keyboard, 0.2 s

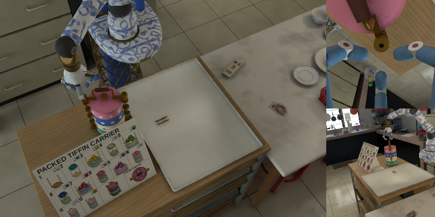R -336 1130 828, 0 100 0, -72 0 -70, 38, tips 0 -27 133, 24 14 133, -23 14 132. Base. Camera 1419, -1 84 55, 100 1 0

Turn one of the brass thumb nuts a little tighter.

> a8 r31 w15
